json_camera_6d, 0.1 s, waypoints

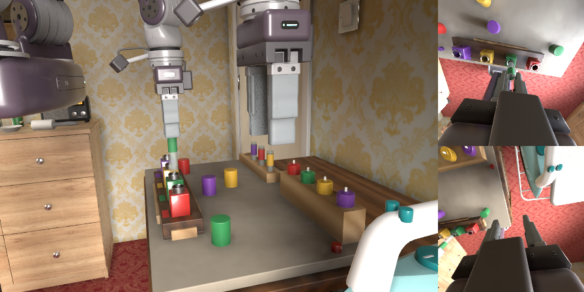R 60 -20 364, 4 97 22, 25 20 -95, 50. L -94 -31 619, 5 98 21, 24 20 -95, 17. Base. Camera 291, -4 -97 -22
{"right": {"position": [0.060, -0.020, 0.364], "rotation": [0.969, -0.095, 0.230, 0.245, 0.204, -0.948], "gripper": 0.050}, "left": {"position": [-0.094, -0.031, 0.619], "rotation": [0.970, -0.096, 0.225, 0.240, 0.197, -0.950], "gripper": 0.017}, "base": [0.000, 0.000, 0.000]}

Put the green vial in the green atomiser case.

{"right": {"position": [0.060, -0.020, 0.365], "rotation": [0.968, -0.093, 0.231, 0.246, 0.207, -0.947], "gripper": 0.050}, "left": {"position": [-0.094, 0.000, 0.626], "rotation": [0.968, -0.091, 0.235, 0.249, 0.203, -0.947], "gripper": 0.000}, "base": [0.001, 0.000, -0.001]}
